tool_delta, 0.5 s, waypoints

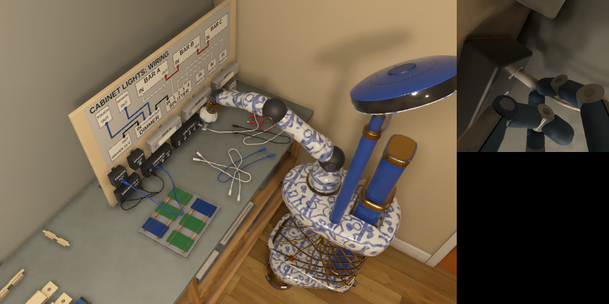R -135 1308 1317, -34 92 22, 76 40 -51, 18, tips 0 28 102, 8 9 144, -7 9 144. Base. Camera 1360, 0 76 65, 100 0 0

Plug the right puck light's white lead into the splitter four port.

R500493503502500500510t500500499i508505499m492505499 B500500500
